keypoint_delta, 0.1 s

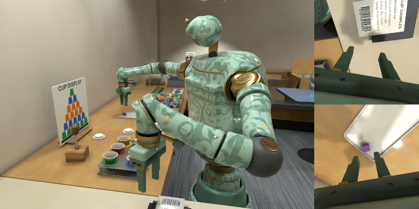R -233 427 1507, 0 100 0, 71 0 -71, 33. L -25 385 552, -1 100 0, -53 0 -85, 57. Base. Camera 518, 0 28 96, 100 1 0

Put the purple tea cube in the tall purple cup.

R500501500500499501500500501 L500500500 B500500500
